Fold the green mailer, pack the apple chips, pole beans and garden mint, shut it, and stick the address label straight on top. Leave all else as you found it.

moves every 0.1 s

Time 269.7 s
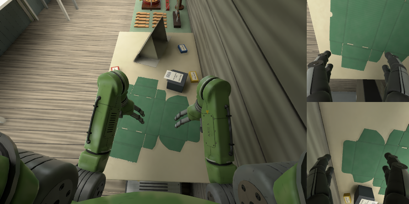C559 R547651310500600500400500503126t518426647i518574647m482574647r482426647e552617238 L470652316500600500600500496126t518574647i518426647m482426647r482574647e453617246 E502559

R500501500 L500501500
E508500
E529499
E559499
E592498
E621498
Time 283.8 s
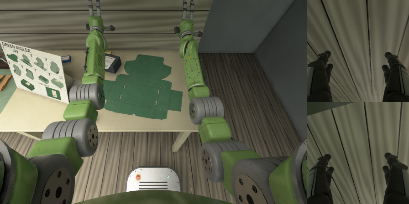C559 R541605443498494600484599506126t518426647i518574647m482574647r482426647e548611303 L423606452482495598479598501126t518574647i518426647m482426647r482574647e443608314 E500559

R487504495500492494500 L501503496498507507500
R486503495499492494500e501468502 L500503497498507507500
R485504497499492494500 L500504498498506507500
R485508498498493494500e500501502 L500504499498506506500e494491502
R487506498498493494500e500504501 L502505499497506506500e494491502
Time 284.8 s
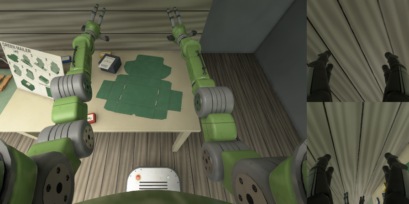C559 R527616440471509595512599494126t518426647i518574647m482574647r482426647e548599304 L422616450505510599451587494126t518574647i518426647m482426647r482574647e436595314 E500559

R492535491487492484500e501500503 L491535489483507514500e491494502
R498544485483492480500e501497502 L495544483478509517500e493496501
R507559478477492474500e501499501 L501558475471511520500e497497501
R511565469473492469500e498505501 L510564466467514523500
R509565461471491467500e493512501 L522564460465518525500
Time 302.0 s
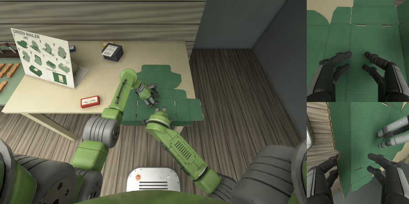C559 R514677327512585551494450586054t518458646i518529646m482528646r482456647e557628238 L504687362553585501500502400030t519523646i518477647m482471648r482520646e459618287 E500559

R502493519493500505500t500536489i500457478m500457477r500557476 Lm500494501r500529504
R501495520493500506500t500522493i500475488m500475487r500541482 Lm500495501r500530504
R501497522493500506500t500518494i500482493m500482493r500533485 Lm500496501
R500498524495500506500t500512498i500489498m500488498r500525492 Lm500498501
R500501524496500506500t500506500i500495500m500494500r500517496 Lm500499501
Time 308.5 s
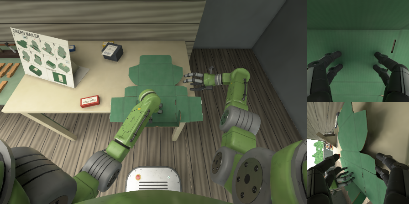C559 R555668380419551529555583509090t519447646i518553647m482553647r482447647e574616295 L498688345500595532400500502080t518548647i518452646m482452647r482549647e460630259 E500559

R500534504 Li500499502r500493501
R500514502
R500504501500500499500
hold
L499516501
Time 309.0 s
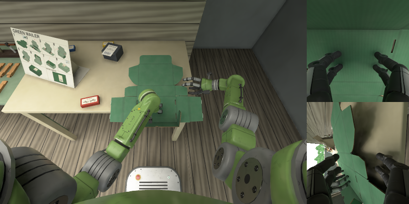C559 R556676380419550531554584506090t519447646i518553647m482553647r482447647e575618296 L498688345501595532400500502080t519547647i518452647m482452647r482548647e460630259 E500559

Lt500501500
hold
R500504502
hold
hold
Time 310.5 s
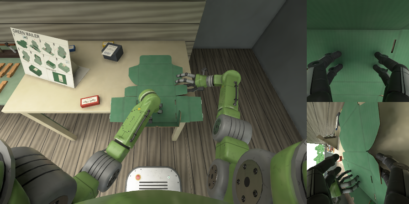C559 R543664377420551532555583506090t519447646i518553647m482556646r482447647e566618287 L498688345500595532400500502080t518548647i518452646m482452647r482549647e460630259 E500559

R465487499
R462500501m500496500
R463511503
R468522506m500497500 Lr500491500
R474527508
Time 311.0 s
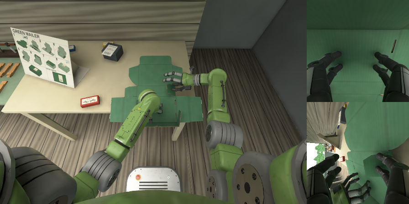C559 R524664377420551531555583506090t519447646i518553647m482553646r482447647e559620284 L498688345501595532400500502080t518548646i518452646m482452647r482549647e460630259 E500559

R485520506m500498501
R497507503t500502500i500498500m500495500r500503500 Lt500501501
R510494500t500505500i500496500m500497500r500505500
R519484498i500496500 Lr500496501
R519476500t500509500i500486500m500486500r500514500 Lr500497501
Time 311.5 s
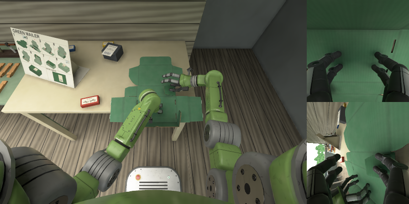C559 R525664378419550531555584506082t519451646i518550647m482547646r482451647e559620284 L498688345500595531400500501080t518548647i518452646m482452647r482545646e460630259 E500559

R514472502t500521498i500468496m500468495r500531496 L499516501499499500500
R509470504t500530495i500458490m500459490r500542490e503491501 L498517502494499500500i500498502r500498501
R507472503501497499500t500491500i500512500m500515501r500488500e503492503 L498517503488499500500
R509484494508485492500m500529504 L498517503485499500500r500499501
R512498484516472485500r500471504 L498517502485499500500t500501500
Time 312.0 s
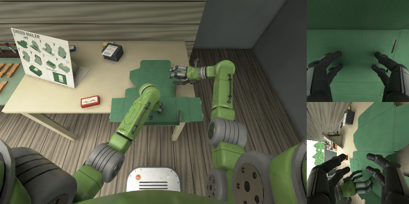C559 R530650376420553527558580515062t519458646i518536647m482536647r482464646e561616285 L498689346500598518400500502080t519548647i518452647m482452647r482545647e463627266 E500559

R513506478520465481500e503494508 L498517501485499500500r500500501e508497526
R513507476520464480500e501493506 L498512500486499500500t500503500i500495501m500497500r500503501
R513507475520463480500e498495502 L497488499491498500500t500506500i500491501m500495500r500507501e503495512
R512506474521463480500 L494462496496494498500i500490501m500495500r500509501
R511506471520463480500 L484443492498482492500t500502500i500497499r500507500
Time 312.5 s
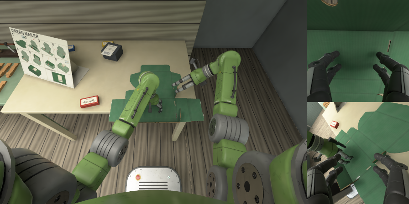C559 R538653362433574503550542575079t519452646i518547646m482547646r482452647e561613284 L497681344501600499400501498093t519553647i518445648m482448647r482551648e465622273 E500559

R511503470521463480500 L471445484496470486500i500502499r500502499
R508505472520462481500 L462459481491462482500i500503499e475482480
R503508477519461482500e493501492 L460472483486459481500e477493484
R497510482517459484500e487503487 L462489485480460483500e481499493
R491512485515458487500e487505488 L464502486476462484500e483501500
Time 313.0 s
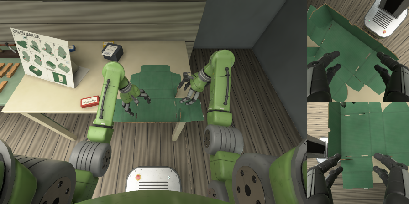C559 R542657350461592497494500600079t519452646i518547646m482547646r482452647e556616277 L481663336532594493425521438090t519553647i518447647m482447647r482553647e454617265 E500559

R485511489513457489500e487505493 L465508485473464483500e483499503
R480511492511457490500e487504496 L465511485472464483500e483498503
R478512493510457491500e487508497 L465512485472465484500e483496502
R477513493510456492500e487509496 L468512485474468485500e484497500
R477515494510456492500e493506497 L481508490484479490500e490497499
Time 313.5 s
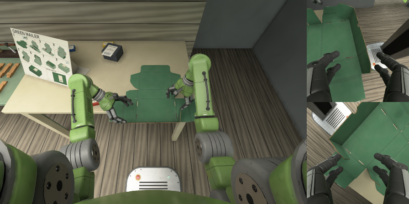C559 R533663345482598495424489564079t519452646i518548646m482547646r482452647e549621274 L464667328566573483482494402090t519553647i518447647m482447647r482553647e445617266 E500559

R475518494509457491500e493503496 Le496498500
R472527496507462491500 L500501499499499500500
R470537499506468492500
R473541502504478495500
R479541503502487497500
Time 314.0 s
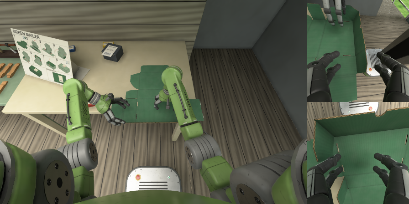C559 R519678345498600500400498506079t519452646i518548646m482548646r482452647e542628272 L462668328570570484489489401090t519553647i518447647m482447647r482553647e444617266 E500559

R489536502501494498500
R496529500
R500523499
R500519499
R501517498
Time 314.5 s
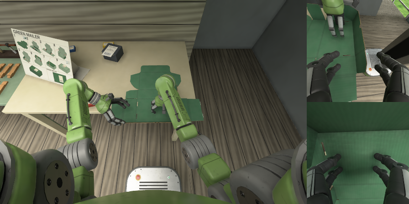C559 R515690347500600501400500500079t519452646i518547646m482547646r482451646e541632274 L462668328570570484489489401090t519553647i518447647m482447647r482553647e444617267 E500559

hold
R502517498i500502502m500502501r500502501
hold
Rt499500501
Ri500503502m500503501r500503502
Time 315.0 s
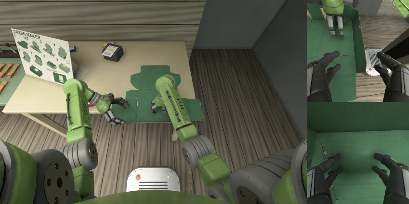C559 R515690347499600502400499500079t519452646i518547646m482547646r482451646e541632274 L462668328570570484489489401090t519553647i518447647m482447647r482553647e444617267 E500559

L500502503
L500503504
L500503504
Ri500503502m500503501r500503502
Ri500504502m500504501
hold
Rm500504500r500503501 L500503503
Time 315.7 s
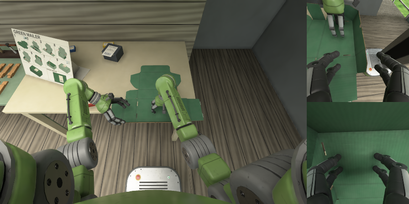C559 R515690347499600502400499500079t518452647i518547647m482547647r482451647e541632274 L462669329570570484489489401090t519553647i518447647m482447647r482553647e444617267 E500559

Rr500503501 L500516502
Ri500504501 L500534501500499500500
L498542507502497500500
Rr500504501 L497539516505495501500
Rt500500499i500505501 L498521526506494507500
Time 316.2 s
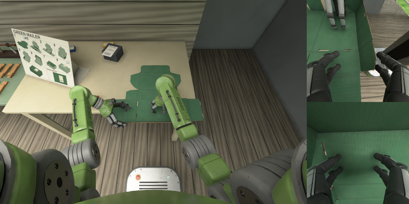C559 R515690347499600501400499500079t518452647i518547647m482550647r482451646e541632274 L461683331570570488492492401091t519553647i518447647m482447647r482553647e443625269 E500559

Rm500501499 L500501533506494515500
L506492537506495520500
L514495537505496521500t500498500
Rm500498500 L523501532503497521500
L532506525502498521500
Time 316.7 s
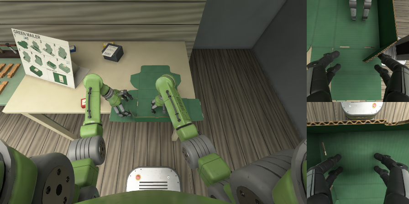C559 R515690347499600501400499500079t518452646i518547646m482550646r482451646e541632274 L465683348545589499500499400092t518555647i518447647m482447647r482553647e448625273 E500559

Rr500504502 L537508514501499520500t500497500
Ri500506502 L539508501500500518500
L534509488500500512500
L528511478e508508479
L517510481e503508482
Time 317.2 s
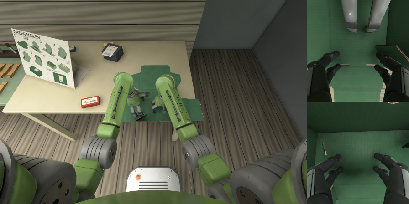C559 R515689347499600501400499500079t518452646i518548647m482548646r482452646e541632274 L482686346520598500500500400088t518551647i518447647m482447647r482553647e456626271 E500559

Lt500501499e500504491
Ri500506501 L483500504499498494500
Rr500505501 L456496509498495486500
L445492514495489481500t500502500
Ri500506501 L451490519492484481500
